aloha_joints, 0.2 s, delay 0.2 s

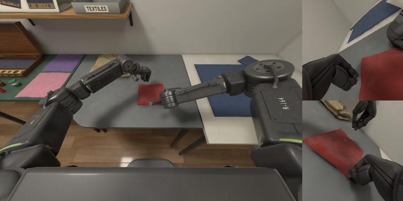R joints 91 29 -118 118 37 -71 106, 472 -65 11, 0 -1 -100, 100 0 0, 0, tips 11 47 100, 18 36 103, 3 37 104, -11 38 102, -24 40 92. L joints 65 28 -67 82 71 -53 -9, 608 26 76, 10 -8 -99, -56 82 -13, 0, tips 10 -30 102, 18 -38 104, 3 -41 105, -11 -42 102, -23 -44 92. Torso joints 608. Base. Head 0 54. Camera 126 0 528, 58 0 -81, 0 -100 0
[1.137, 0.480, -1.175, 1.433, 1.234, -0.918, -0.154, 0.00, 0.010, -0.030, 0.102, 0.018, -0.038, 0.104, 0.003, -0.041, 0.105, -0.011, -0.042, 0.102, -0.023, -0.044, 0.092, 1.584, 0.514, -2.066, 2.055, 0.652, -1.243, 1.852, 0.00, 0.011, 0.047, 0.100, 0.018, 0.036, 0.103, 0.003, 0.037, 0.104, -0.011, 0.038, 0.102, -0.024, 0.040, 0.092, 0.608, 0.000, 0.000, 0.000, 0.002, 0.950]

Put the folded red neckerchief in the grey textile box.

[1.100, 0.541, -1.187, 1.622, 0.925, -1.016, 0.354, 0.00, 0.014, -0.053, 0.091, 0.016, -0.027, 0.099, 0.004, -0.034, 0.101, -0.011, -0.042, 0.102, -0.023, -0.044, 0.092, 1.586, 0.518, -2.063, 2.061, 0.655, -1.245, 1.850, 0.00, 0.017, 0.067, 0.086, 0.015, 0.022, 0.096, 0.004, 0.029, 0.100, -0.011, 0.038, 0.102, -0.024, 0.040, 0.092, 0.608, 0.000, 0.000, 0.000, 0.001, 0.950]
